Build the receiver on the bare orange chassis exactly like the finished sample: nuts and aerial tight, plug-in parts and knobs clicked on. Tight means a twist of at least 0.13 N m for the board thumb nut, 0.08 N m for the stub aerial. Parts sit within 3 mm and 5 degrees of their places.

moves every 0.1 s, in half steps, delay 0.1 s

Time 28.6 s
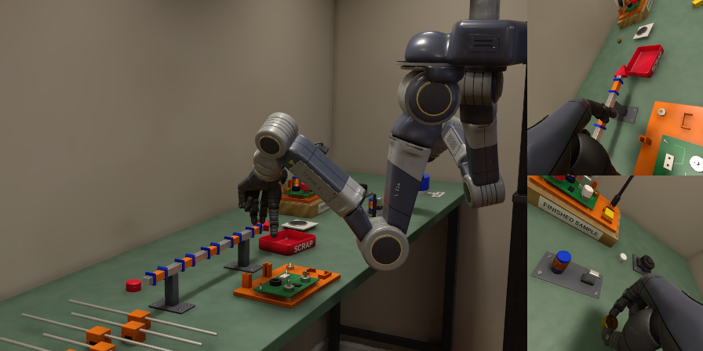C511 R609613797501600500425501566007t516532624i516562626m506545562r490543556l478541551e641595713 L502595626500600500529500404096t515511624i524396625m506395625r490460566l478461560e559597600

R447486407498470500500e487512460
R447486407498472498500
R447486407498472498500
R447486409498470500500
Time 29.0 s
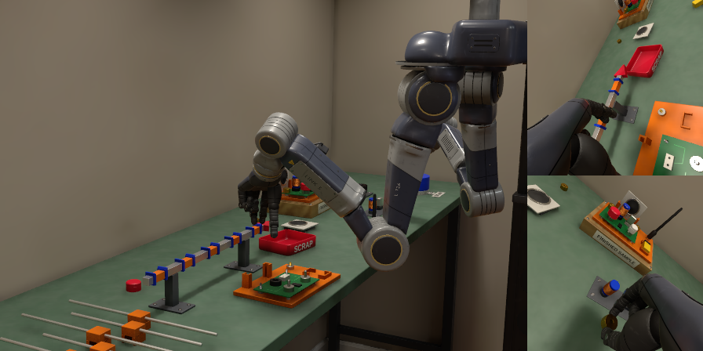C511 R597610777502600500412502548007t516532624i516562626m506545562r490543556l478541551e637598703 L502595626500600500529500404096t515511624i524396625m506395625r490460566l478461560e559597600

R447486409498470500500
R447486409498472500500
R449488409498472500500
R449488409498470498500
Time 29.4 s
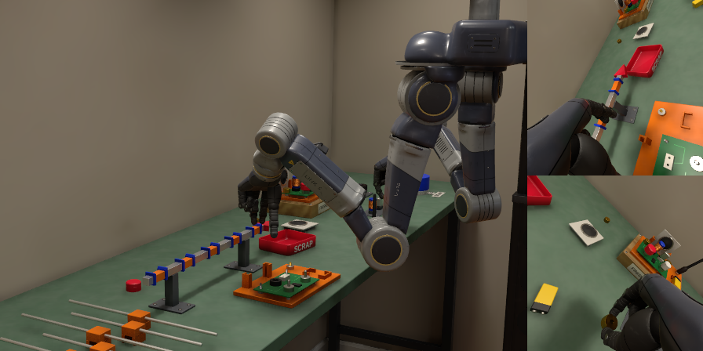C511 R585607757502600500404502527007t516532624i516562626m506545562r490543556l478541551e632599695 L502595626500600500529500404096t515511624i524396625m506395625r490460566l478461560e559597600

R447486409498470498500
R447486409498472500500
R447486409498472500500
R450486411498472500500
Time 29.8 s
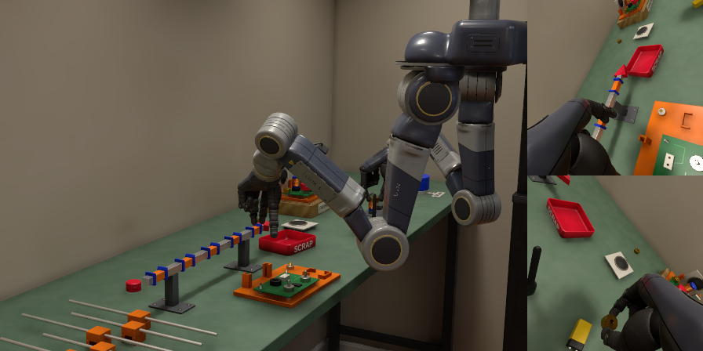C511 R573604737503600500400503505007t516532624i516562626m506545562r490543556l478541551e631599690 L502595626500600500529500404096t515511624i524396625m506395625r490460566l478461560e559597600

R449486409498472500500
R449488409500472500500
R448488411500472500500e508498547
R448486411498472500500
